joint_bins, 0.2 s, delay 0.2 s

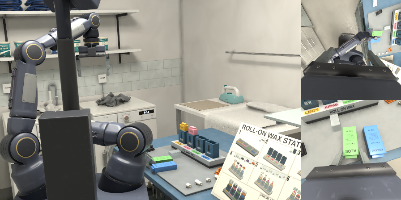R joints -66 102 -81 121 58 37 52, 388 -288 30, 8 -70 -71, -99 -12 0, 47. L joints -50 34 2 49 -14 113 48, 374 -54 457, 0 0 -100, 0 -100 0, 110. Torso joints 577. Base. Camera -1096 -148 622, 98 -10 -20, -11 -99 -4

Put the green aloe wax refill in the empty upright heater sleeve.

125 124 122 129 122 132 127 96 128 128 128 128 128 128 128 255 128 128 128 128
